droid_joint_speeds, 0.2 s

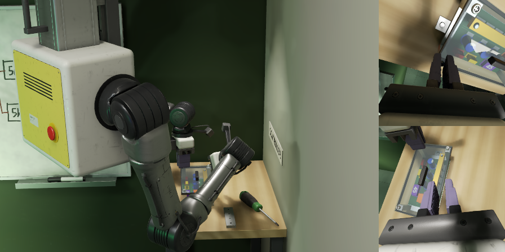R joints 13 -7 -16 99 42 -80 128, 491 43 112, 23 79 -57, 96 -28 1, 15. L joints 49 42 -71 101 60 -86 -146, 481 213 67, 0 0 -100, -36 -93 0, 8. Torso joints 456. Base. Camera -624 -1296 884, 56 75 -34, 80 -61 -2

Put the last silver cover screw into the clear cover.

[0.00, 0.00, 0.00, 0.00, 0.00, 0.00, 0.00, 0.84, 0.00, 0.00, 0.00, 0.00, -0.01, 0.00, -0.03, 0.81, 0.000, 0.000, 0.000, 0.00]
